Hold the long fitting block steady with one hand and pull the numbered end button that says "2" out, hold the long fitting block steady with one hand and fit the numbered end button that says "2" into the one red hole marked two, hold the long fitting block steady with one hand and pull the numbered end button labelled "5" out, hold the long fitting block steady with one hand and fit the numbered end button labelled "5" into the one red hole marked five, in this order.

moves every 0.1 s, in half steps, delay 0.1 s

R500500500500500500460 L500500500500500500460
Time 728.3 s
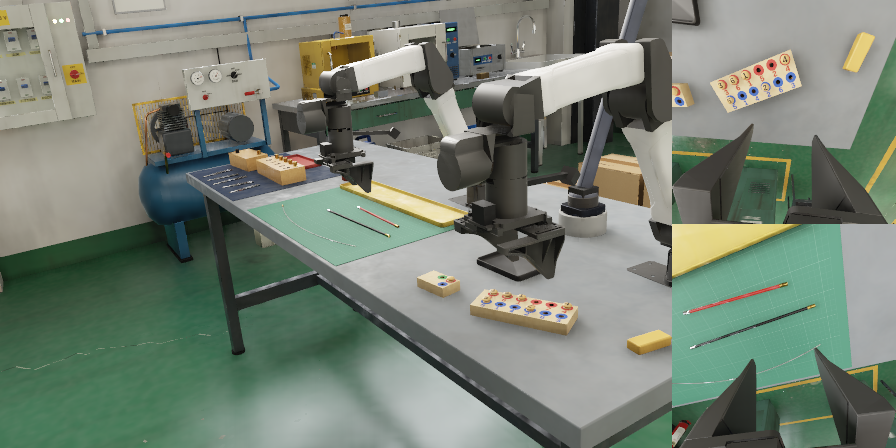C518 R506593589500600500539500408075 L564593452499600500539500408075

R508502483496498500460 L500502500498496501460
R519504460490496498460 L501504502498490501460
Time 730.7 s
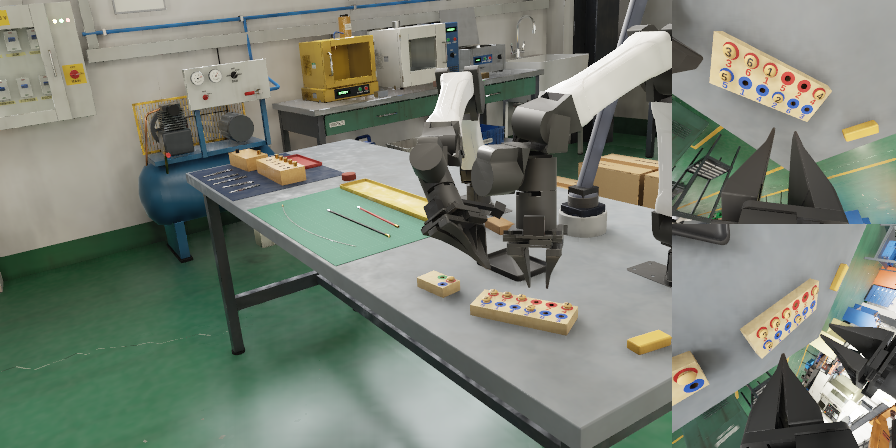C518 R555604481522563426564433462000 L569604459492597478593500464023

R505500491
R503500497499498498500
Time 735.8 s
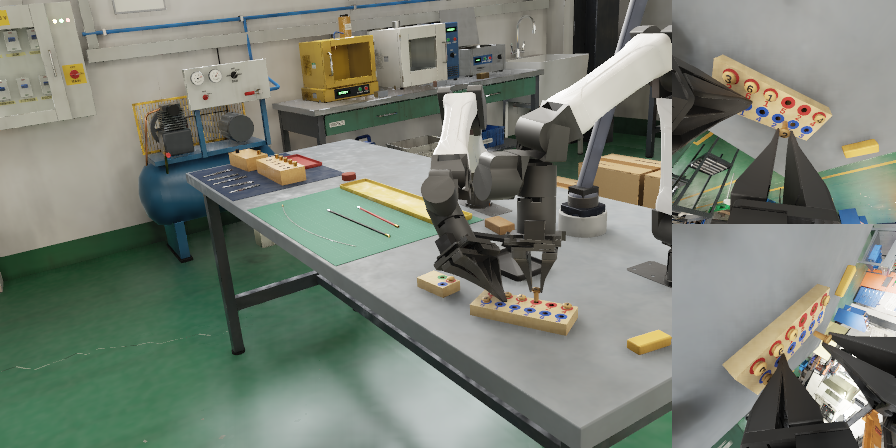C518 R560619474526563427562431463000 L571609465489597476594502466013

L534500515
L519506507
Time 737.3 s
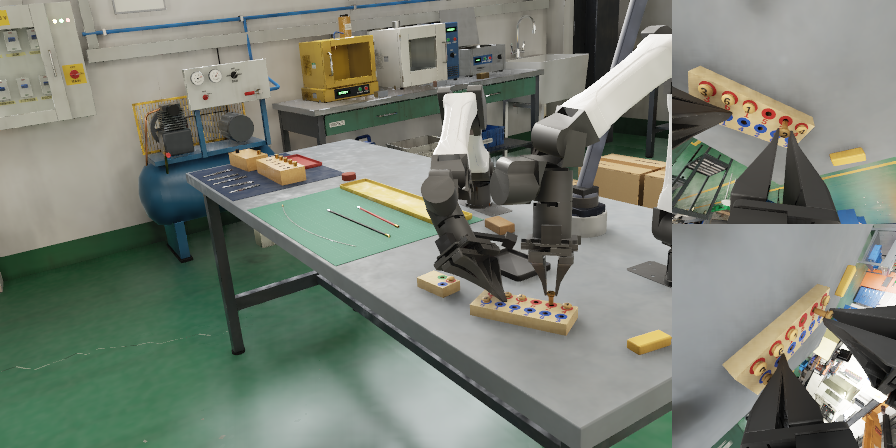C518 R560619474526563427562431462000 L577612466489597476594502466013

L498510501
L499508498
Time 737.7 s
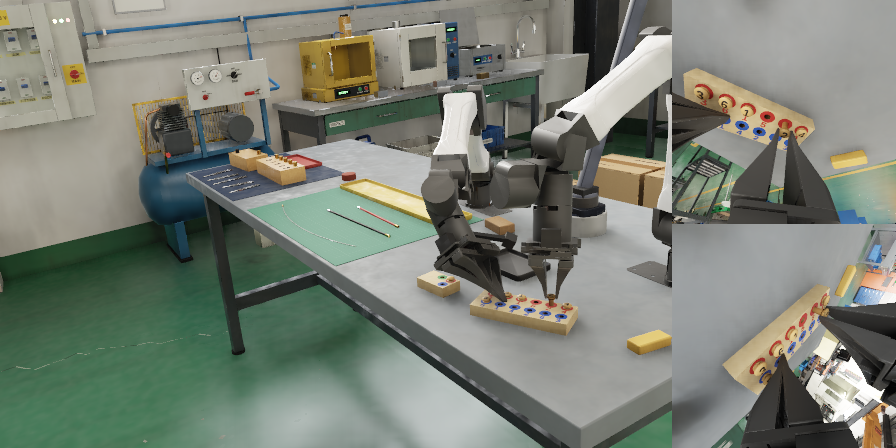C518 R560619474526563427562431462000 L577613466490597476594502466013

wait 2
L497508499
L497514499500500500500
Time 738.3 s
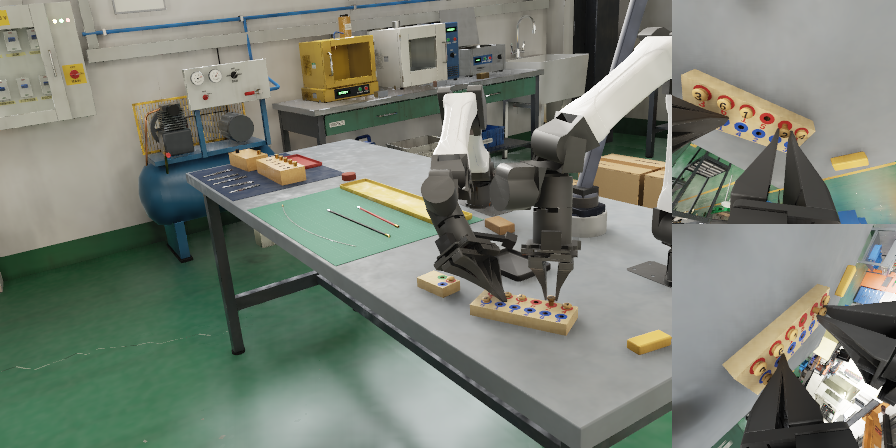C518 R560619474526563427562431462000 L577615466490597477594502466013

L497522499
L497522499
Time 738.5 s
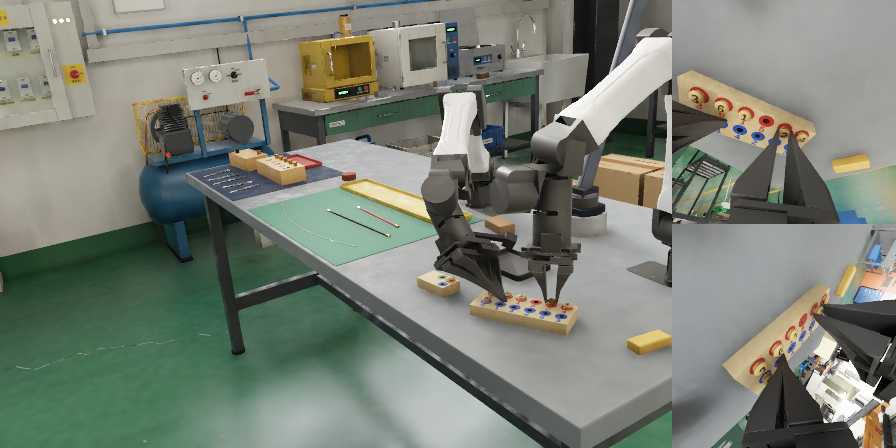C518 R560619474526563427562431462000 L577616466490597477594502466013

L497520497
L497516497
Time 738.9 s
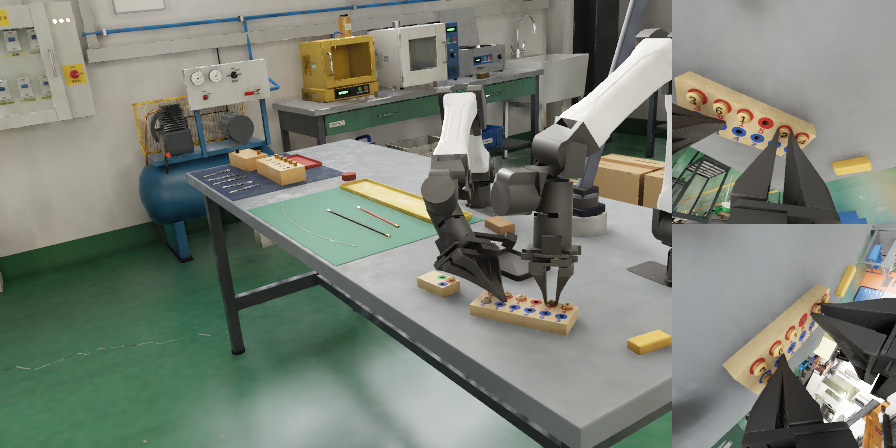C518 R560619474526563427562431462000 L577617466490597477594502466013

L497494497
L497494497
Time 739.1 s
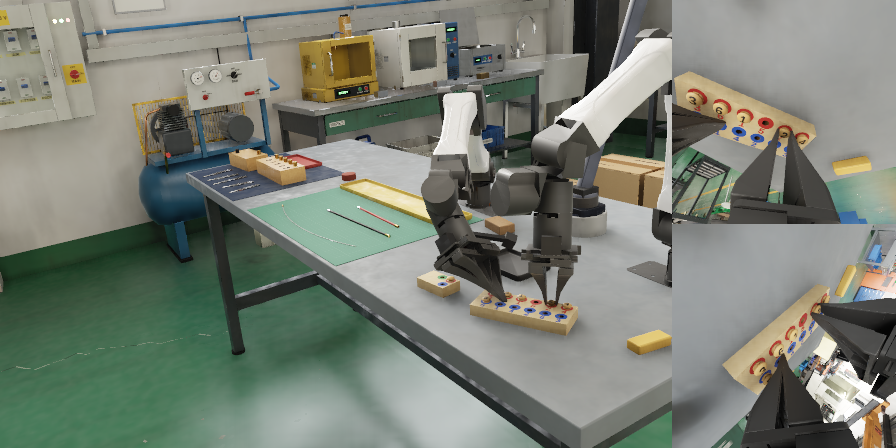C518 R560619474526563427562431462000 L577616466490597477594502466013

hold
hold
L497502499
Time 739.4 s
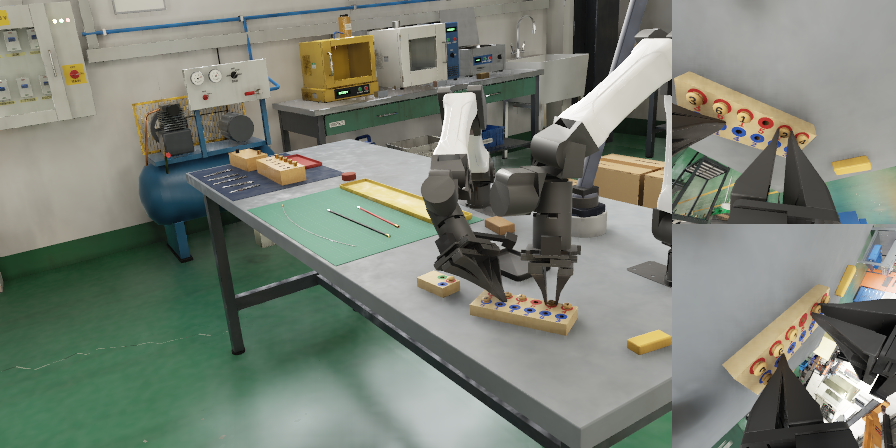C518 R560619474526563427562431462000 L577616466490597477594502466013

L497506499498500501510
L497508497498500501507
hold
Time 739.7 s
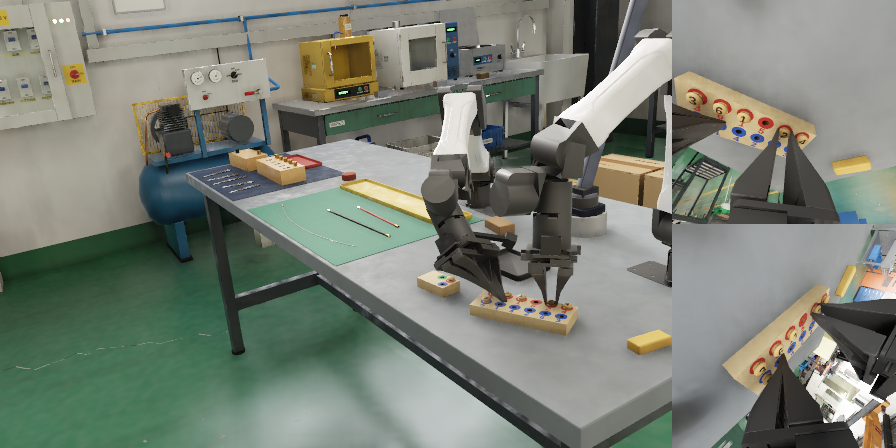C518 R560619474526563427562431462000 L577616466490597477594502466017

L495506498
R493628613569506510500 L495502498
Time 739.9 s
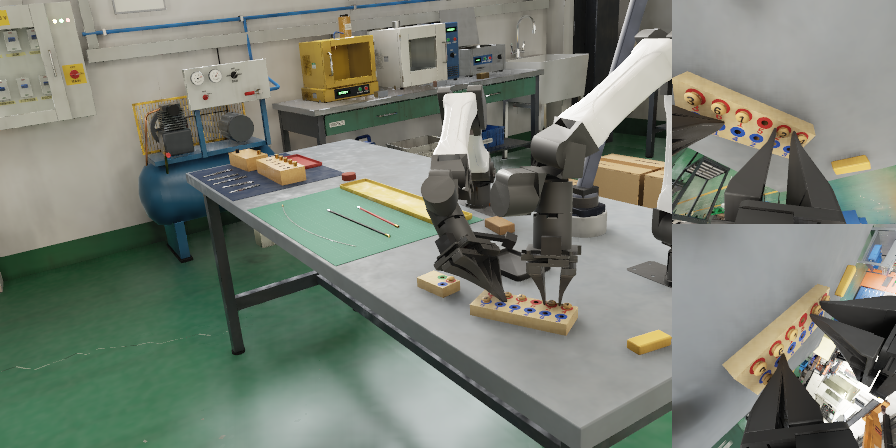C518 R560619474526563427562431462000 L577616466490597477594501466020

R493608594557506509500 L497486499501498502500
R493584570544506508500 L497472499501498502503
R496562548530504508500 L496472495
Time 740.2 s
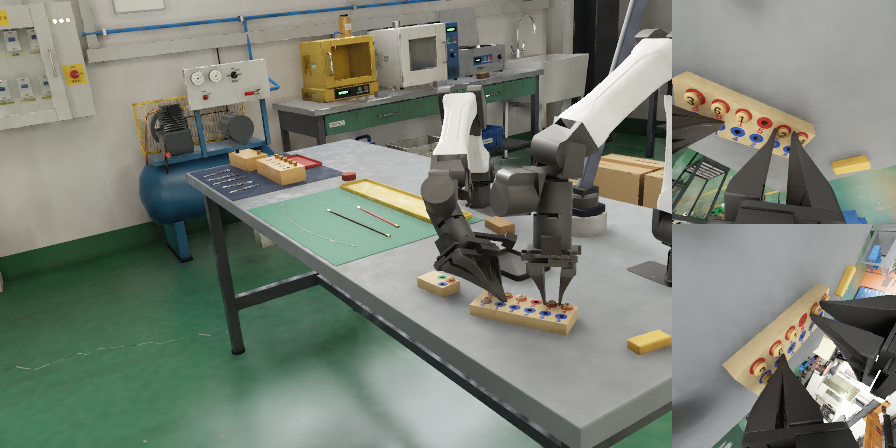C518 R560619474526563427561430463000 L577616466490597477594501466020

R497544528520502506500 L491484491
R498520514511502504500 L490492487500500500500
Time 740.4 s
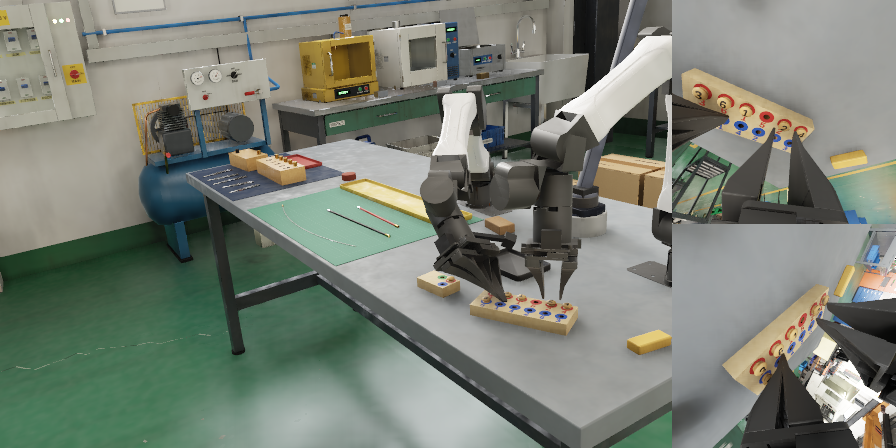C518 R560617473527561425561430464000 L577613466490597477594501466023

R500496504502500504500 L489494485
R501476502501500502500 L488496484
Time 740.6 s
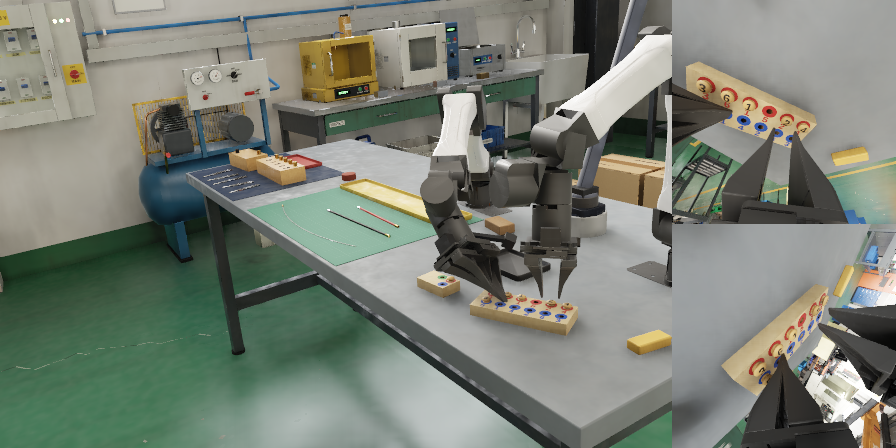C518 R560616473527559424562429466000 L576612465490597477594502467023

R499460507502500504500 L486496484
R493456528 L485496487504504498500
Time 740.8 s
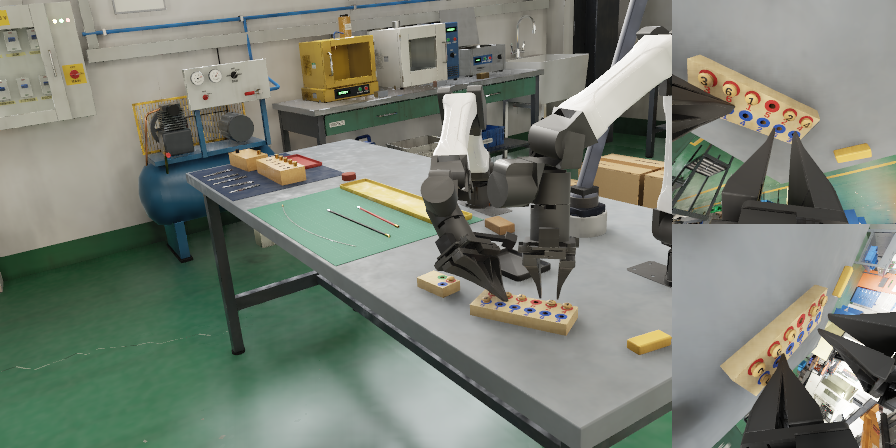C518 R560614472527558424562428467000 L575612463490597476594502467023

R490462549 L486496489
R492468572501498506500 L485496492505506497500
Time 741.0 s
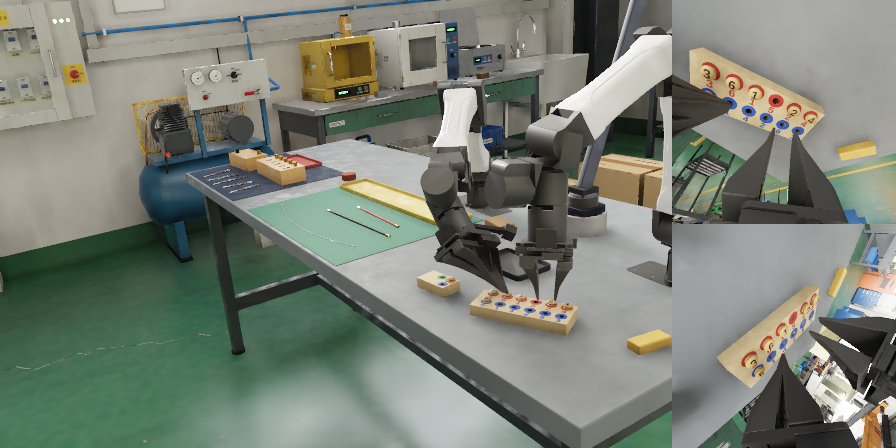C518 R559609474527559424562429467000 L573611462490597477594502466023

R492470583501494511500 L486496493505506496500
R496474572500488520500 L484498494505508496500
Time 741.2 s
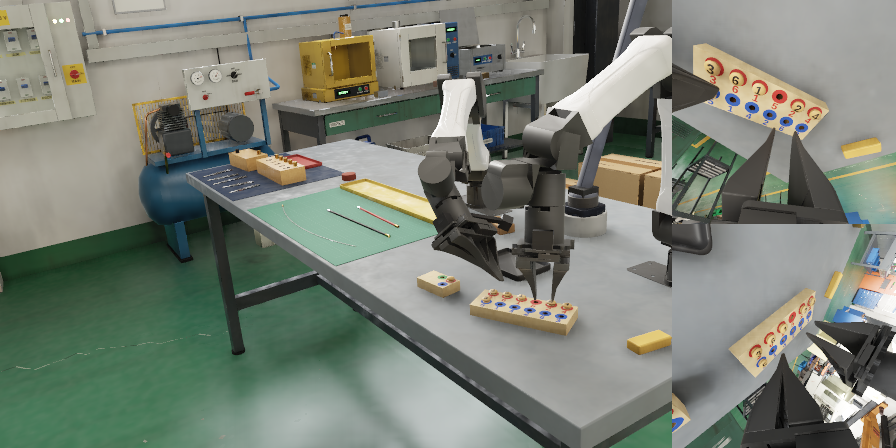C518 R559607478526559424563430466000 L572611461490597478594502465023

R501482555500482529500 L482498495505506496500
R501488541501480535500 L482498495505506497500
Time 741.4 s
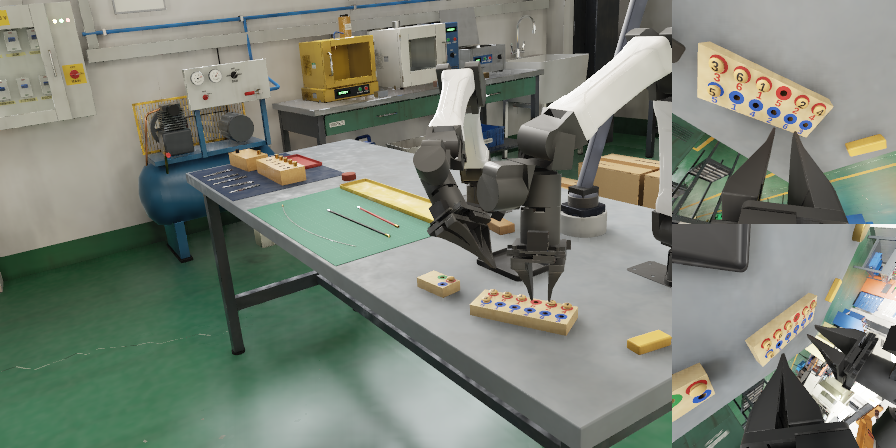C518 R558604487525561425568433469000 L570611460491597480593501463023

R505490535503480536500 L485498496505506497500
R512490534503478536500 L486498498505506497500
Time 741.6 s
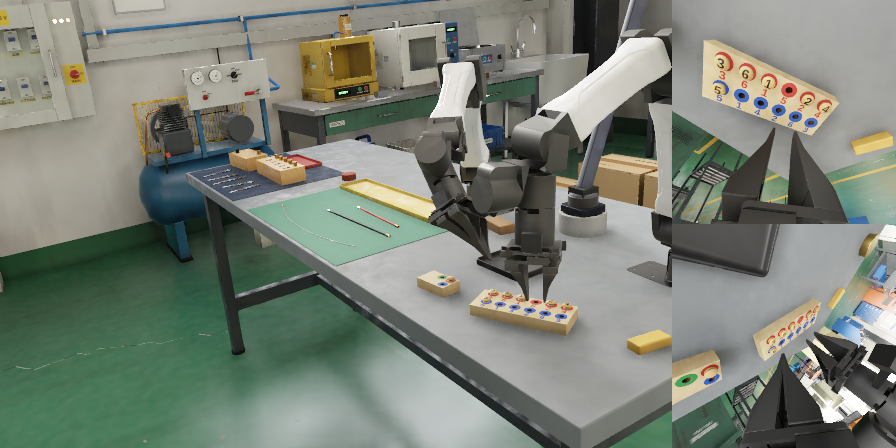C518 R558603491523563426576441474000 L568610459491598481592501461023

R513490534503478536500 L485500500505506496500
R513492527502478537500 L483500501505508496500
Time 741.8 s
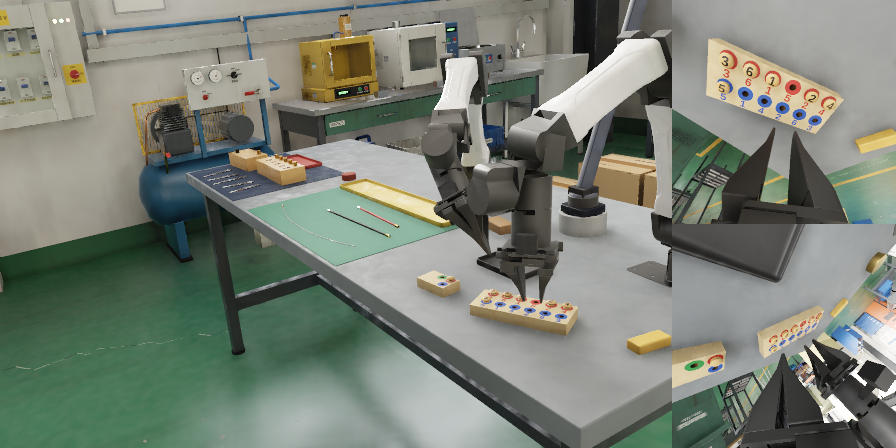C518 R559602494521567428584451479000 L567610459491598483592501460023

R512494521502480537500 L481500502505506497500
R516494519502480539500 L482500504505506497500
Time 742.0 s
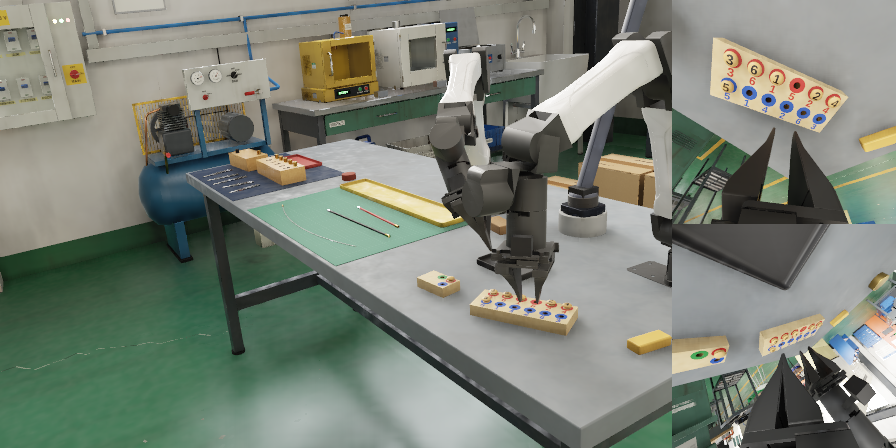C518 R560601497518569430591461485000 L565610459492598484591501458023

R518494520504480538500 L487500506505506497500
R518494516503478536500 L488500508505508496500
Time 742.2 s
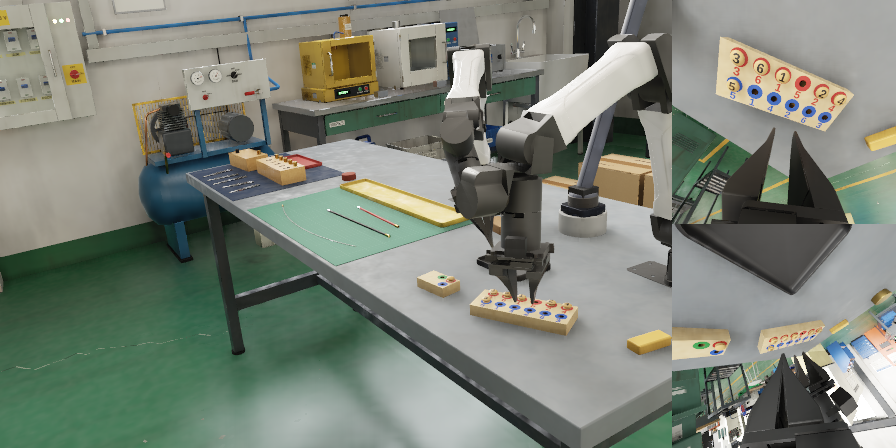C518 R562601498514571431596472491000 L563610459492599486590501457023

R520496510503478536500 L486500509506508495500
R520498504502478537500 L485500509507508497500
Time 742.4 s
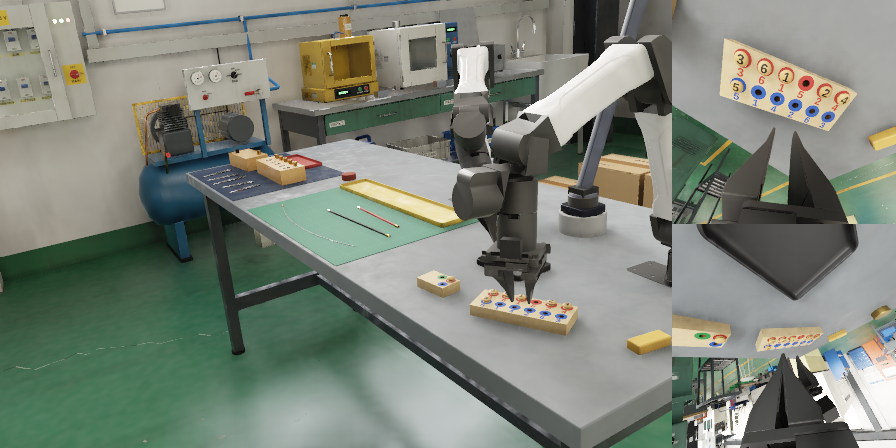C518 R564600500510573433599484497000 L562610460493599488589501455023

R516498501502478537500 L486500509505506497500
R517500499502478537500 L485500511505506497500
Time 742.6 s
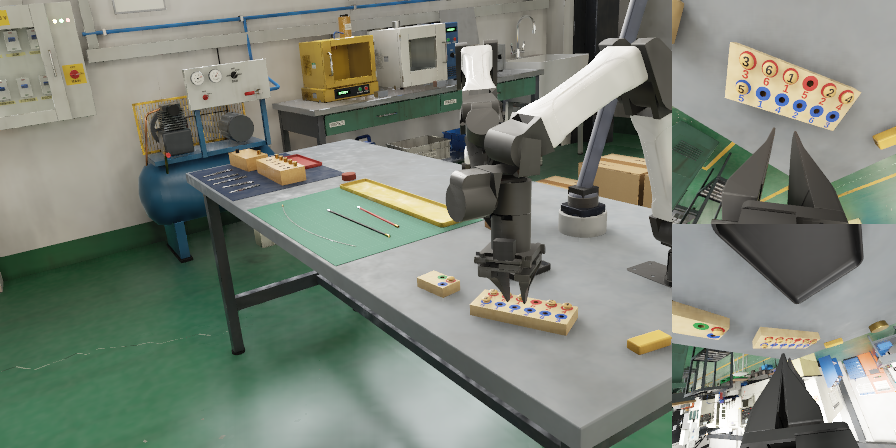C518 R565600500506574434600495504000 L560610460494599490588501453023

R517500499502478539500 L484500512505506496500
R517500494502478539500 L486500513505508496500
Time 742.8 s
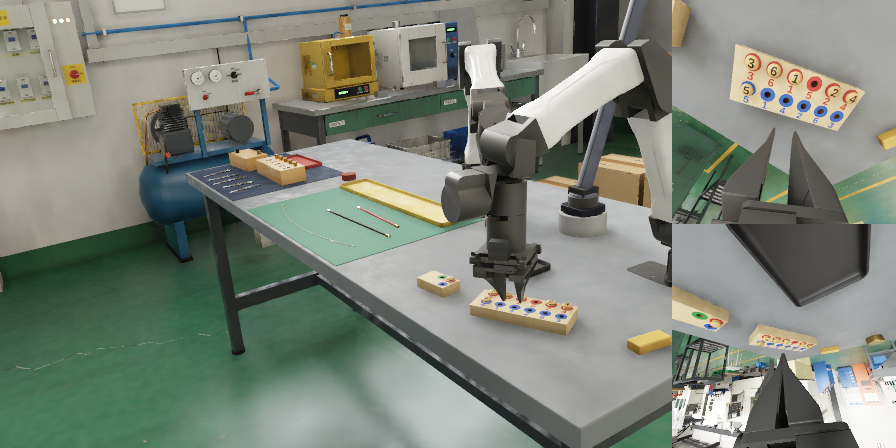C518 R567600500503575434600504509000 L559610461494599491588501452023

R516500488502478537500 L488502512505508497500
R518502481501478535500 L489502514505506497500
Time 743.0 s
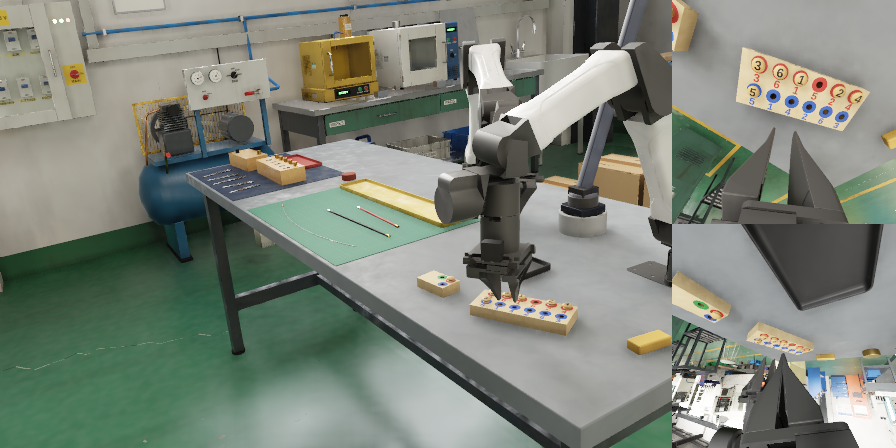C518 R569600500497576435597519518000 L557610462495600493587501450023

R518504476502478537500 L489502514505506497500
R513504476502478537500 L488502517505506496500
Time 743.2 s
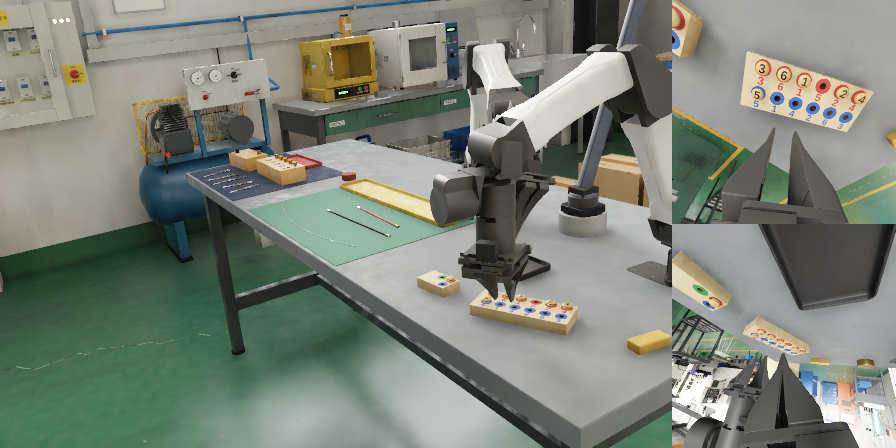C518 R571600499493576435592529525000 L556610463495600494586501448023

R511506475500478538500 L489502518505506496500
R510508469500478538500 L491502519505508497500
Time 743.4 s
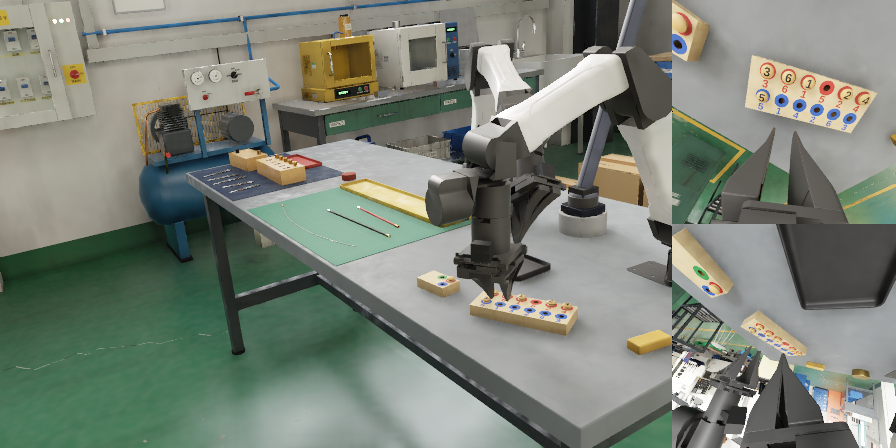C518 R572601497489575435586540531000 L555610465496600496585501447023

R509512463502478537500 L495502518505508497500
R507512462502478537500 L496504520505506497500
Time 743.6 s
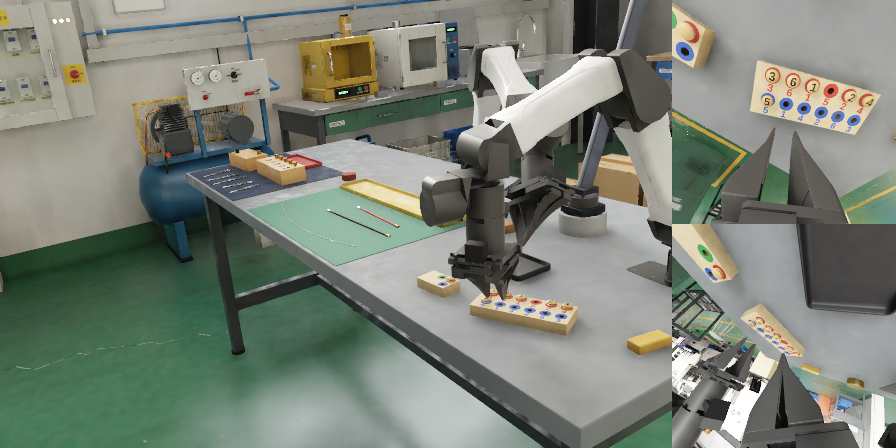C518 R573601494485574434578550537000 L554610466497600497584501445023

R504510461502478537500 L497504521505504497500
R501508460500478538500 L496504524504504498500
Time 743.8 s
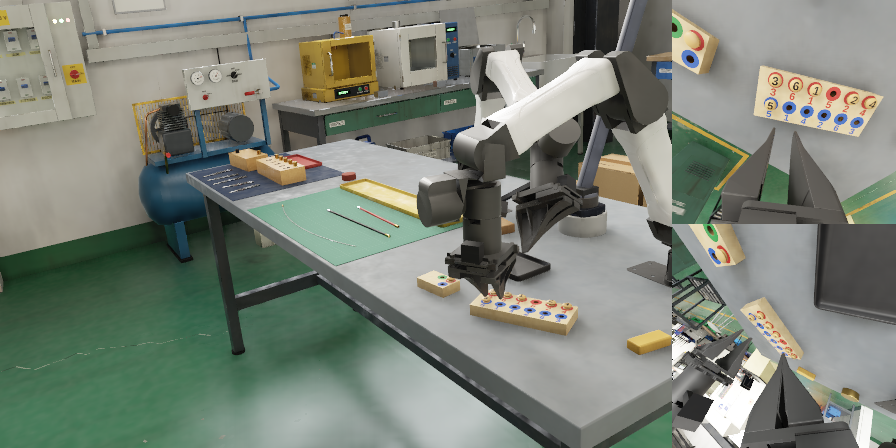C518 R574603491481572433569558543000 L553611468497600499583501444023

R498508453501480535500 L496502524
R490516432499484527500 L498502525
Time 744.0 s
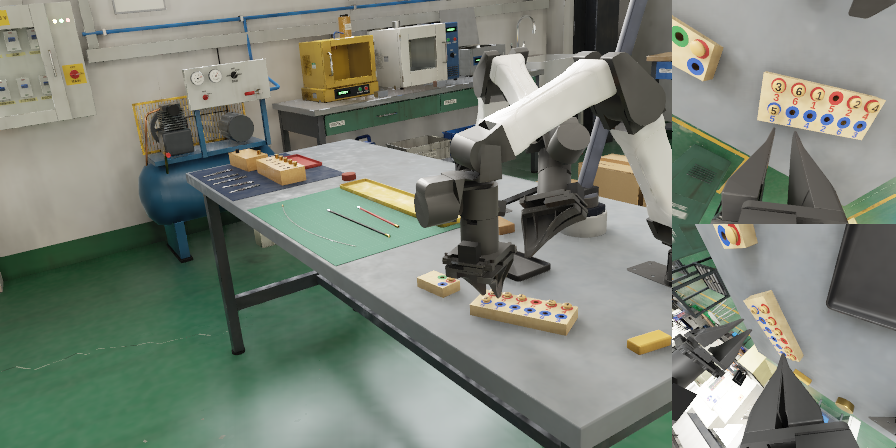C518 R574604487478570432559565548000 L553611470498600500582502442023

R485524415499490516500 L498504525
R484526417 L501506522
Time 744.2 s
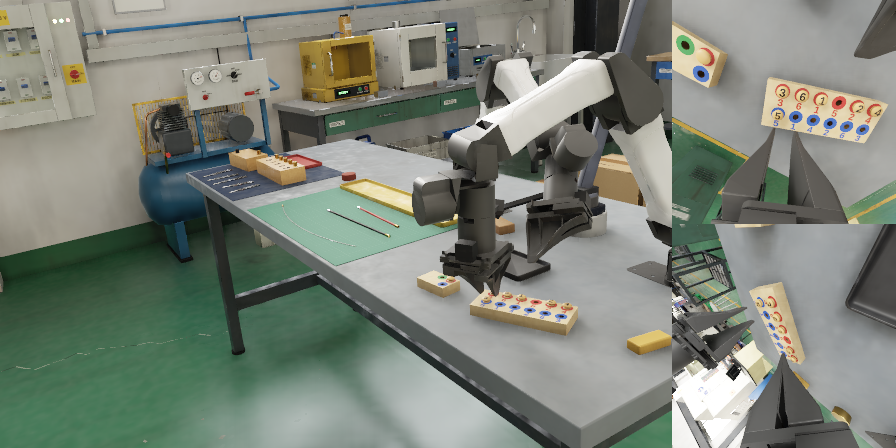C518 R573605482475568431550570551000 L552611472498600500581502442023

R480522434500498504500 L500504515
R487516462 L500502509
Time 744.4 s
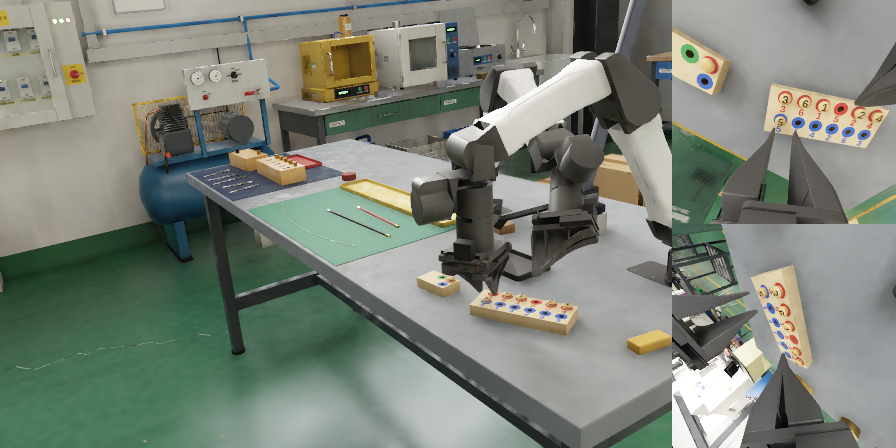C518 R572607473474566430547572551000 L553612474498600500581501442023

L498500505
hold
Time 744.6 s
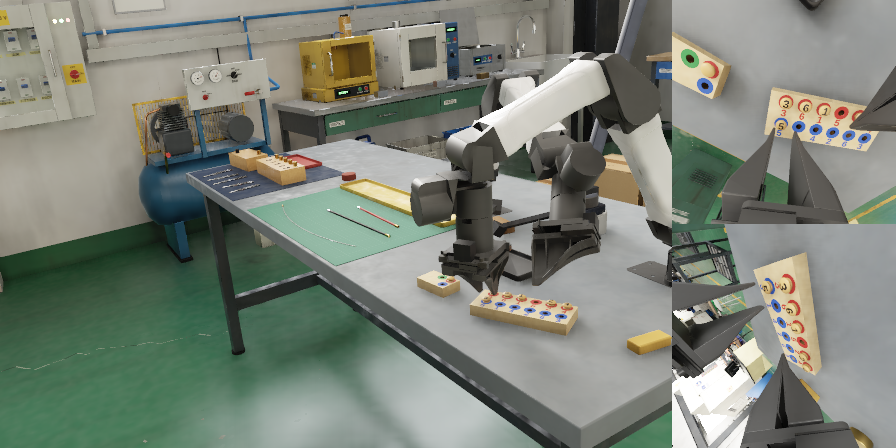C518 R571608469474566430546573551000 L553612475499600500581501442023

hold
R496510495
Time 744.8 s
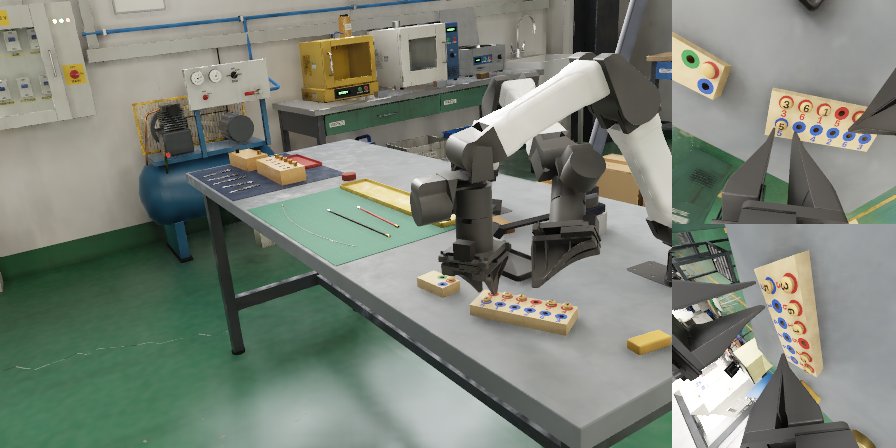C518 R570609469473566430546573551000 L553612475499600500581501442023

R491516491504498500500
R489520490506498499500
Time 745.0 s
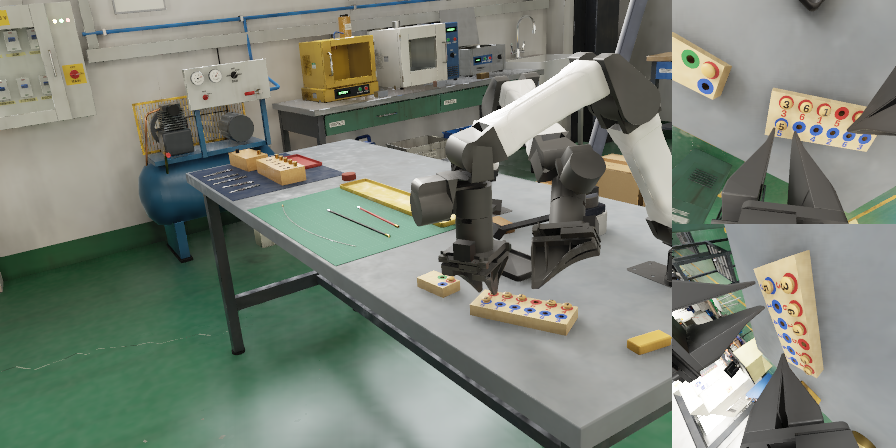C518 R570609468473566430546573551000 L553612475499600500581501442023

R490520492
R493516494504500500500
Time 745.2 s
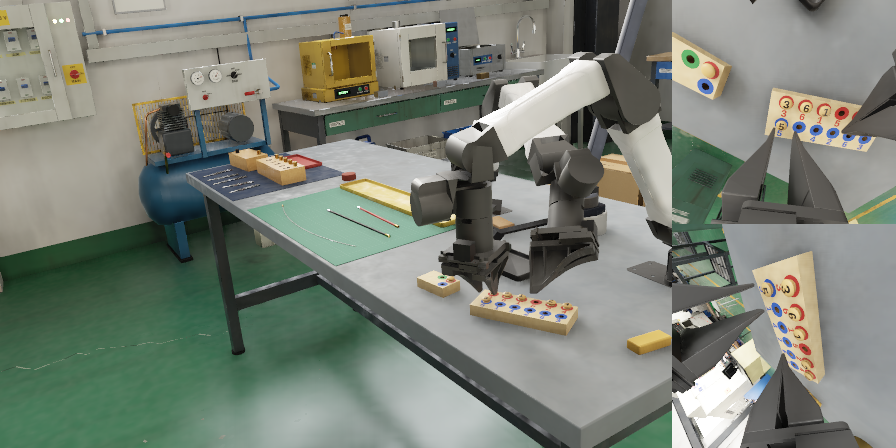C518 R569611467474567431546572552000 L553612475499600500581501442023

hold
hold
